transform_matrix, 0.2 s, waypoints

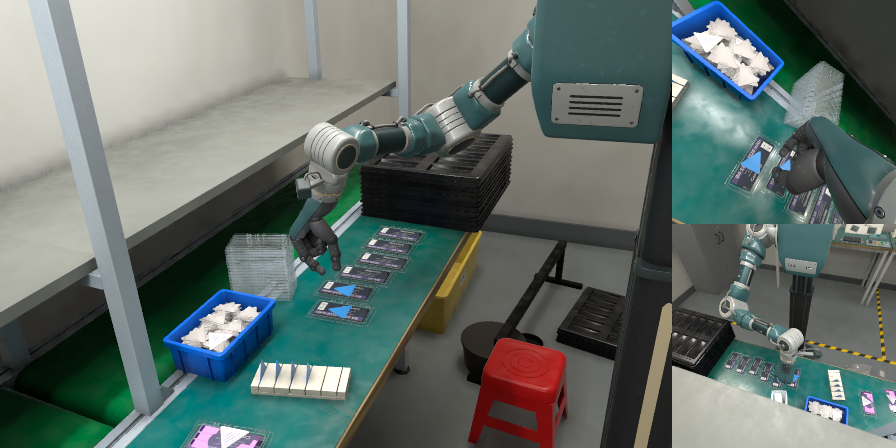R 444 80 87, -40 -3 -92, 92 2 -40, 7, tips 15 31 124, 15 63 125, 7 43 72, -10 41 65, -21 39 59. Base. Camera 9 900 598, 41 -81 -42, -90 -42 -6
matrix: -0.033 0.918 -0.396 0.444 0.999 0.023 -0.030 0.080 -0.019 -0.396 -0.918 0.087; gripper: 0.007; thumb: 0.015 0.031 0.124; index: 0.015 0.063 0.125; middle: 0.007 0.043 0.072; ring: -0.010 0.041 0.065; little: -0.021 0.039 0.059
base: 0.000 0.000 0.000

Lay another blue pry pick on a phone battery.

matrix: -0.102 0.951 -0.293 0.424 0.995 0.097 -0.031 0.138 -0.001 -0.295 -0.955 0.087; gripper: 0.008; thumb: 0.015 0.030 0.124; middle: 0.006 0.043 0.074; little: -0.021 0.038 0.060
